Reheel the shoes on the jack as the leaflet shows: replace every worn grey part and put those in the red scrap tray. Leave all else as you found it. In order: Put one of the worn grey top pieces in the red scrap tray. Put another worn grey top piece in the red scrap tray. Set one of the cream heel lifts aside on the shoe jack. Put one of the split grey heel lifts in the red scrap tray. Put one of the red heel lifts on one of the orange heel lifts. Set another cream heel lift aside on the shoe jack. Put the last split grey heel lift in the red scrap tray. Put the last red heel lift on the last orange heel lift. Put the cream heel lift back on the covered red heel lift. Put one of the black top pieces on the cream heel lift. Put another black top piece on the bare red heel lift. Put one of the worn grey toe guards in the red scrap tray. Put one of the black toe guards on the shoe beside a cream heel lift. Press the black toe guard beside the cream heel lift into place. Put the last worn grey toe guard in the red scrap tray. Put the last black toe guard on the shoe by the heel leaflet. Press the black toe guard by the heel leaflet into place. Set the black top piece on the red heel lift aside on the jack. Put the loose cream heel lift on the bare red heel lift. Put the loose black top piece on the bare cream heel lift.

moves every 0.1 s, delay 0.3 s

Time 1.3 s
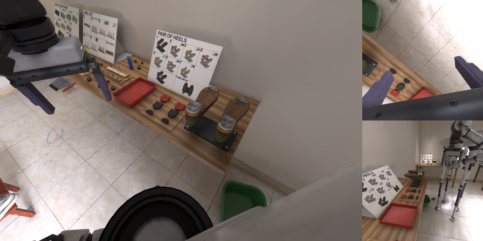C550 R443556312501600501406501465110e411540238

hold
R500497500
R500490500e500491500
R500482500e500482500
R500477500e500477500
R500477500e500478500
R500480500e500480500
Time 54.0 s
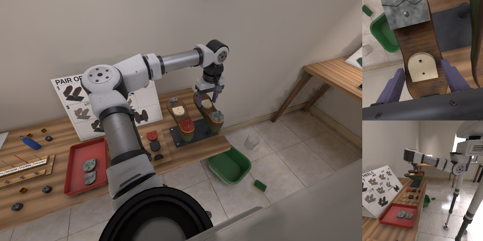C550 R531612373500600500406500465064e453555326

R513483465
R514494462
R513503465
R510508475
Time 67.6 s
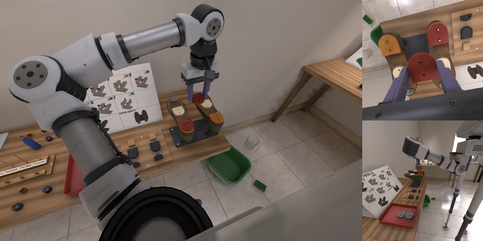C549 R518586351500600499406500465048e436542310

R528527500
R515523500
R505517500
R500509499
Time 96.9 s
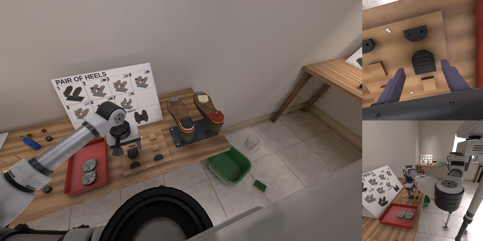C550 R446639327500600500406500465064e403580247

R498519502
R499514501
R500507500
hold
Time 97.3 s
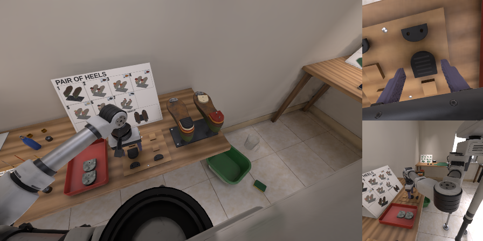C550 R446644328500600500406500465064e403582248

hold
hold
R500500500500500500470
hold
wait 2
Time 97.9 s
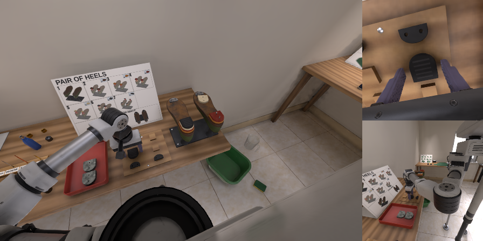C550 R446647328500600500406500465064e404583248

hold
hold
hold
hold
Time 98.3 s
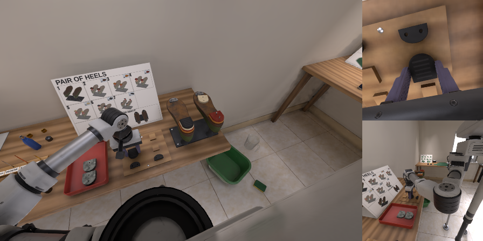C550 R446647328500600500406500465044e404583248

R500491500
R500481500
R502470500
R505462502
R511456503
R517454505
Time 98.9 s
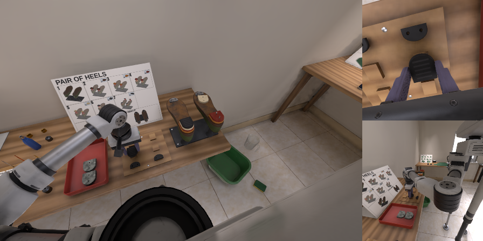C550 R446641328500600500406500465044e403581248

R525456507
R531459508
R536464509
R540468510
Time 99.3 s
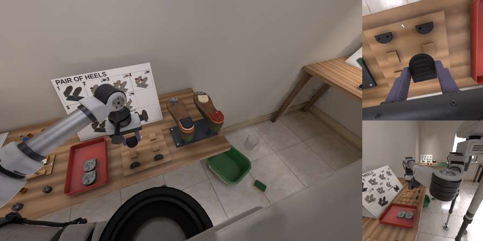C549 R452622330500600500406500465044e403571252

R543473511
R545476512
R547480512
R548483512
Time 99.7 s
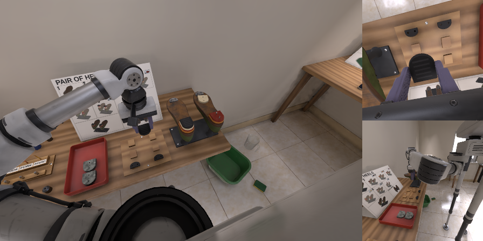C550 R468606334500600500406500465044e406561265

R549486513
R550488513
R550491513
R550493513
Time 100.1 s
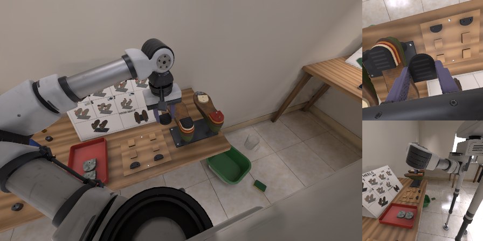C550 R486599338500600500406500465044e414552284

R551496513501500500500
R551499513
R551502513
R549506513
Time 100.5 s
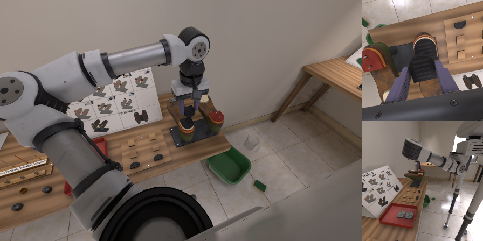C550 R511594344500600499406500465044e428545302

R542513511
R532518508
R517519504
R505516502
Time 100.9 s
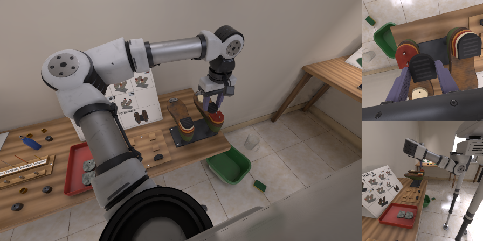C550 R532596349500600500406500465044e445543317

R500509500
hold
hold
hold
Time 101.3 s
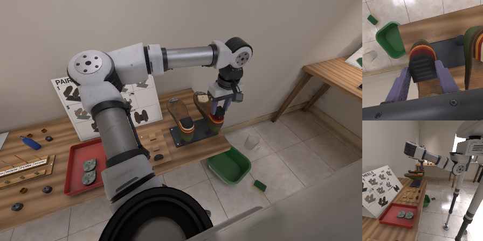C550 R539603351500600500406500465044e453545323

R499502499
R499503499
R500504499
R500504499
R500503500
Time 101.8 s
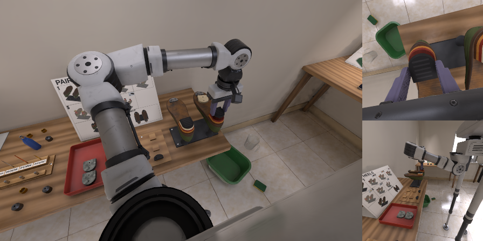C550 R539604350500600500406500465045e452546323

R500501500
hold
hold
hold
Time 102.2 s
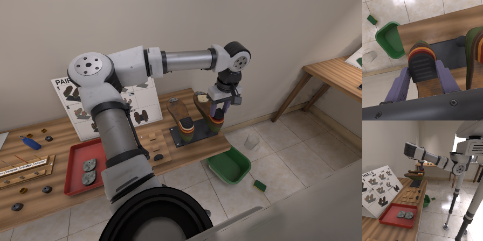C550 R539605350500600500406500465046e452547323

R500502500
R500505500
R500507500
R500509500
R500511500
R500513499
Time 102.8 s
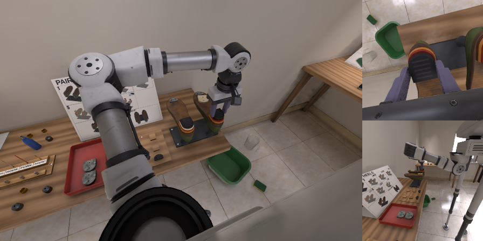C549 R539606351500600500406500465046e452547324

R500515499
R500501501
R500500500
hold
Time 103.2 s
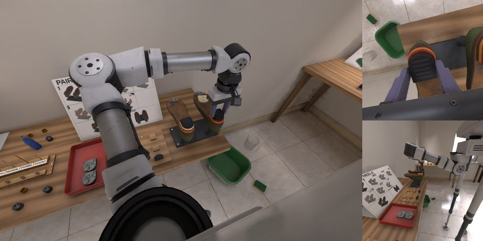C549 R539606351500600501406500465046e452547324

hold
hold
hold
R500499499
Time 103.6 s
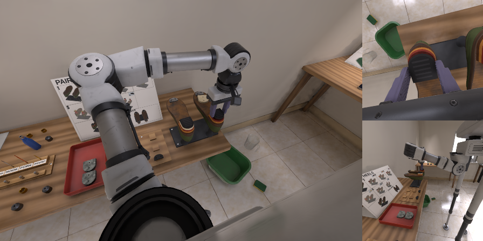C550 R539606351500600500406500465046e452547323

R500498499
hold
hold
R500500499
R500502499
hold
hold
R500500500
hold
hold
hold
R500500500500500500518
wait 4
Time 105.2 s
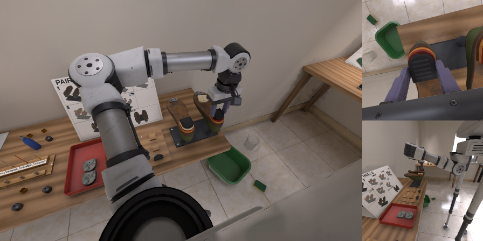C550 R539606351500600500406500465046e452547323

hold
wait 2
R500491500500500500494
R499482502
R495480513
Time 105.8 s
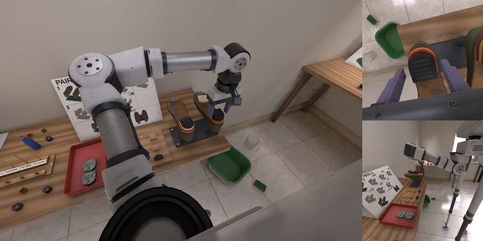C550 R539606351500600500406500465064e452547323

R489485528
R485493540
R483500546
R482504548
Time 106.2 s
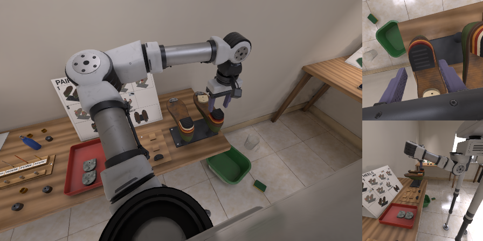C549 R537599355500600500406500465058e452545323

R482506548
R483509544
R485512539
R489513529
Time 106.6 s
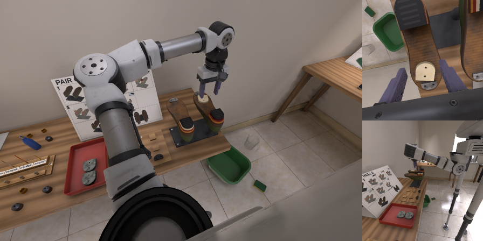C550 R530599374500600500406500465058e454548325

R494512519
R497507509
hold
hold
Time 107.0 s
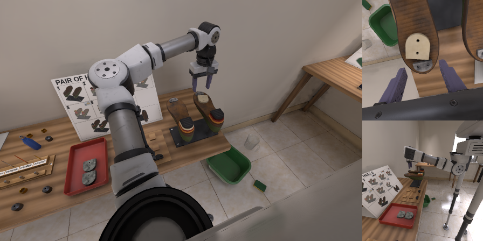C550 R524604389500600500406500465058e457552328

hold
R501510500
R502519500
R502520500
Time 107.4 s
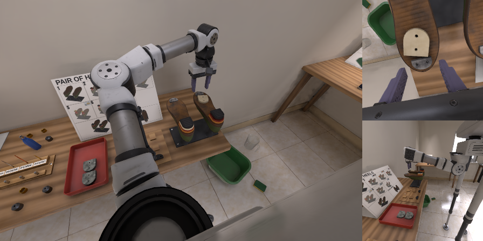C550 R524605390500600500406500465058e458554328

R501514500
R500507500
hold
R500500500
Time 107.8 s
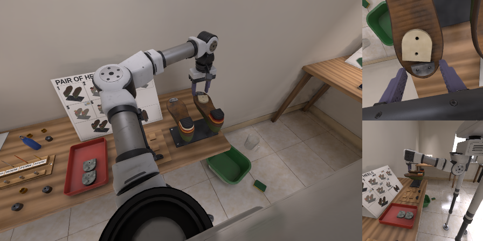C550 R525611390500600500406500465058e457556329

hold
R500500500500500500472
hold
hold
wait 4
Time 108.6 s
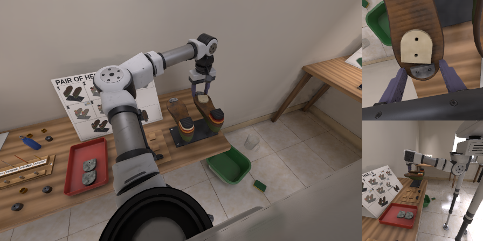C550 R524613390500600500406500465058e457557329

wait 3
R501496500
R501492500
R500485500
R497483499
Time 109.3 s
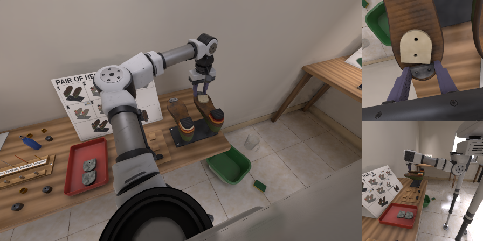C550 R524613390500600500406500465041e457557329

R487481494
R475480489
R463486483
R455493479499500500500
